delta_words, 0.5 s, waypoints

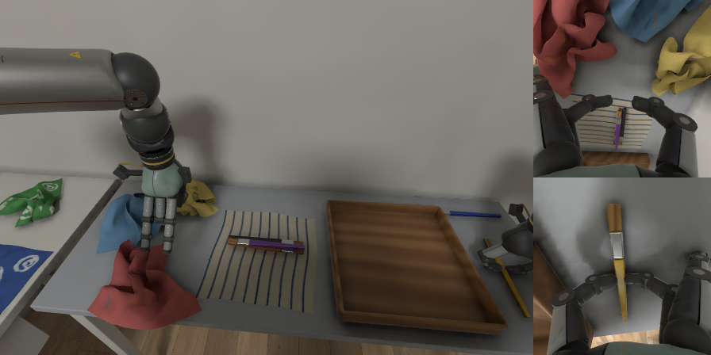R 537 549 310, 3 100 -1, 98 -3 -18, 8, tips 0 -15 128, 23 95 136, 0 10 130, -23 92 137. L -205 445 393, -1 100 0, 11 0 99, 24, tips 0 22 129, 23 -101 131, 0 -20 130, -23 -102 129. Base. Camera 551, 0 65 76, 100 0 0

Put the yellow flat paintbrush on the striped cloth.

R up 14 tipleft 1 close 8t500503499i500497502m500496499r500492504 L right 0 open 1t500500500i500498498m500500500r500500500 B500500500
